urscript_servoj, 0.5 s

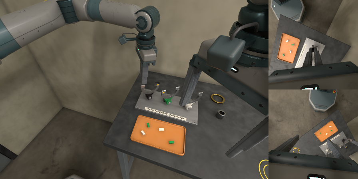R joints 95 24 -68 92 -84 114 -110, 612 -106 290, 0 0 -100, 0 100 0, 128. L joints 98 40 -96 95 96 -89 42, 642 229 148, 0 0 -100, 23 97 0, 9. Torso joints 701. Camera 398 -190 552, 31 65 -69, 90 -43 0
servoj([1.6586, 0.4142, -1.1911, 1.6035, -1.4724, 1.9815, -1.9170]) # right
rq_move(0) # right
servoj([1.7109, 0.6908, -1.6679, 1.6622, 1.6752, -1.5509, 0.7336]) # left
rq_move(238) # left
set_torso([0.701])

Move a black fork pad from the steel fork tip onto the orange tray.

servoj([1.7236, 0.6896, -1.6581, 1.6564, 1.6893, -1.5689, 0.7296]) # left
rq_move(255) # left
